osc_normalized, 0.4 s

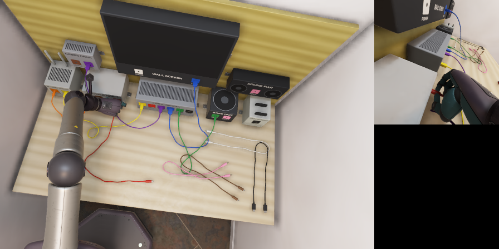R 742 2 52, 35 -1 -94, -3 -100 0, 0, tips 16 36 106, 19 56 108, 7 45 63, -10 43 55, -22 42 50. Base. Camera 311 -265 1158, 33 -6 -94, 12 -99 11

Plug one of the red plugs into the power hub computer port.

[-0.013, 0.001, -0.005, -0.002, 0.005, 0.011, 0.88, -0.023, -0.123, 0.050, -0.026, 0.122, 0.058, 0.000, 0.000, 0.000, 0.000, 0.000, 0.000, 0.000, 0.000, 0.000, 0.002, 0.000, -0.001]
